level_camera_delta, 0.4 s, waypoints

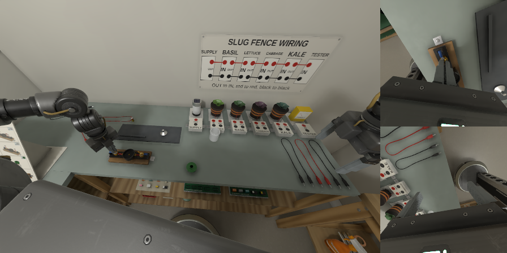R 436 346 202, 0 100 0, -18 0 -98, 110. L -382 548 330, 0 100 0, 60 0 80, 2. Base. Camera 616, 0 75 66, 100 0 0

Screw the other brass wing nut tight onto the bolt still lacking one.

R500500500 L499500500501616500498
